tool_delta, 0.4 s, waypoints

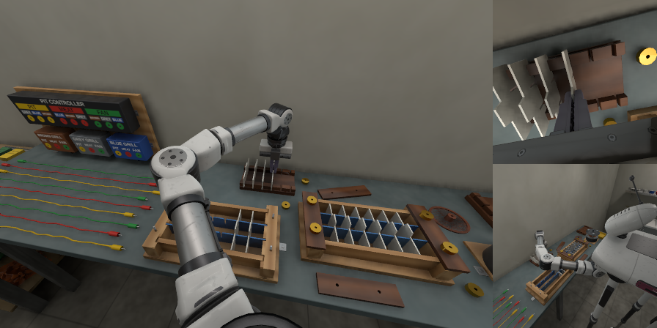R 106 475 558, 0 100 0, 99 0 -17, 2. Base. Camera 1410, 0 63 78, 100 0 0

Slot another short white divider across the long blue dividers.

R489495413500500500498 B500500500
